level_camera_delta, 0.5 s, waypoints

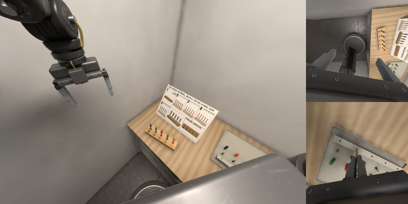R 607 666 53, 0 100 0, -100 0 7, 4. L -208 244 259, 4 100 -8, 88 0 48, 110. Base. Camera 787, 0 72 69, 100 0 0

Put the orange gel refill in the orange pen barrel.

R499468502500500500496 L500500500 B500500500
